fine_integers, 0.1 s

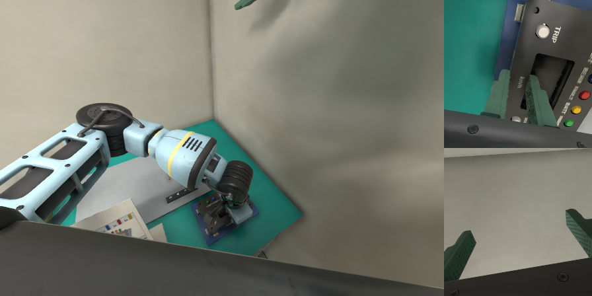R 632 53 1461, 76 56 -33, -17 -33 -93, 110. L 314 4 915, 0 0 -100, 79 61 0, 21. Base. Camera 127 11 1418, 69 9 -71, 14 -99 0
63157,5345,146091,-18344,7437,-7324,11000,31430,366,91539,13797,28179,-53,2057,0,0,0

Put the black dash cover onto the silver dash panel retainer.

63193,5366,146095,-18367,7448,-7306,11000,31529,380,91439,13797,28179,-53,3057,-5,-23,2
